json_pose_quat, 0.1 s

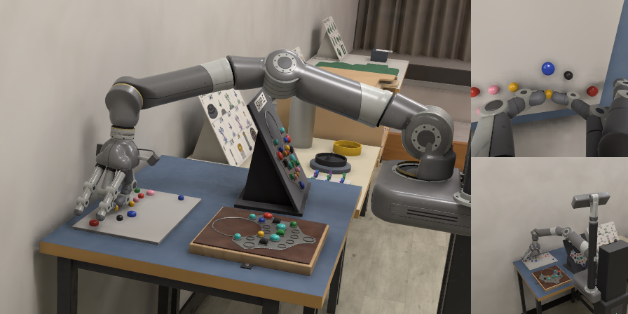R 784 235 862, 2 14 -99, 9 99 14, 9, tips 0 -18 158, 30 118 162, 0 13 160, -30 118 163. Camera 74 1777 1525, 24 -93 -29, -96 -28 8
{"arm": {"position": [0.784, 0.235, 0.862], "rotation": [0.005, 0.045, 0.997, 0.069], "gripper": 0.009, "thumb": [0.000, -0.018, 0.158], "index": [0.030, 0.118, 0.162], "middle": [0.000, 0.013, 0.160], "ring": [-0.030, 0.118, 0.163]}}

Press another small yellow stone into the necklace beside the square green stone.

{"arm": {"position": [0.766, 0.236, 0.880], "rotation": [0.005, 0.045, 0.997, 0.070], "gripper": 0.000, "thumb": [0.000, -0.016, 0.157], "index": [0.030, 0.113, 0.166], "middle": [0.000, 0.008, 0.158], "ring": [-0.030, 0.116, 0.164]}}
